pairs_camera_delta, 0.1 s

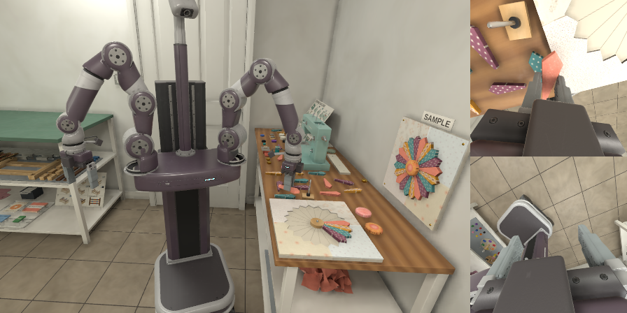R -560 94 902, -3 93 38, -96 -14 25, 94. L 227 125 1039, -3 92 39, -53 32 -78, 24. Base. Camera 576, 3 -92 -38

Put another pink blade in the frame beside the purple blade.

R: position x=+0 y=+0 z=+0 | L: position x=+16 y=+24 z=-56 rotation rx=-1.0 ry=+8.7 rz=+3.7 grip=-6 | base forward=+0 left=+0 turn_left=+0.0
